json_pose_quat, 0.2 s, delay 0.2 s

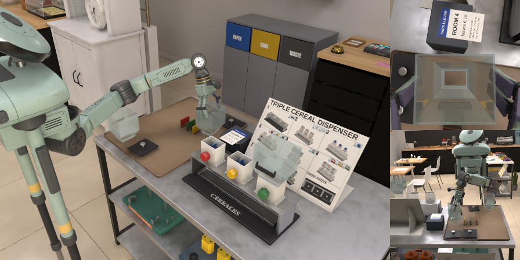R 863 -133 147, 4 -34 -94, -99 -14 0, 109. Base. Camera -103 -1022 892, 58 61 -54, 72 -69 0
{"arm": {"position": [0.863, -0.133, 0.147], "rotation": [0.115, 0.745, -0.644, 0.130], "gripper": 0.109}, "base": [0.000, 0.000, 0.000]}

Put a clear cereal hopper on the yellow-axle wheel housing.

{"arm": {"position": [0.861, -0.149, 0.241], "rotation": [0.098, 0.803, -0.575, 0.122], "gripper": 0.100}}
